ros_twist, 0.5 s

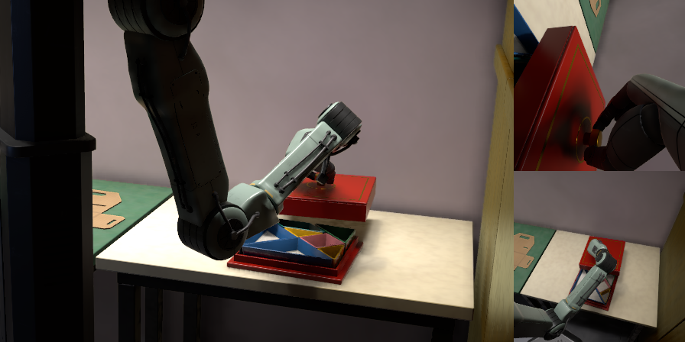R 596 263 134, 67 32 -67, -39 92 6, 12, tips 19 33 148, 22 75 149, 8 54 76, -13 51 67. Base. Camera -432 -1163 609, 50 83 -26, 86 -51 4

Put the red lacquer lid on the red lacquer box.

twist: {linear: {x: -0.162, y: -0.145, z: 0.000}, angular: {x: 0.00, y: 0.00, z: -0.04}}
gripper: {position: 0.000}
thumb: {thumb_x: 0.000, thumb_y: 0.000, thumb_z: 0.000}
index: {index_x: 0.000, index_y: 0.000, index_z: 0.000}
middle: {middle_x: 0.000, middle_y: 0.000, middle_z: 0.000}
ring: {ring_x: 0.000, ring_y: 0.000, ring_z: 0.000}
cmd_vel: {linear: {x: 0.000, y: 0.000}, angular: {z: 0.000}}
